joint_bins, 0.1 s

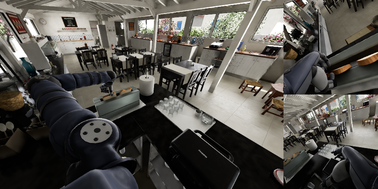R joints 55 47 -25 132 -92 70 -106, 402 -57 459, -24 79 -56, 95 30 1, 96, tips 15 -12 123, 21 106 124, 4 106 125, -13 107 122, -28 104 102. L joints 70 113 -84 94 61 -77 90, 238 751 236, -4 -4 -100, 19 -98 3, 12, tips 17 -28 107, 17 -66 108, 7 -43 74, -10 -40 65, -22 -39 59. Torso joints 936. Camera 100 73 690, 46 67 -58, 83 -56 0

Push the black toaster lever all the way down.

128 128 128 128 128 128 128 255 128 128 128 128 128 128 128 128 128 128 128 128 128 128 128 128 128 128 128 128 128 128 32 128 128 128 128 128 128 128 128 128 128 128 128 128 128 128 128
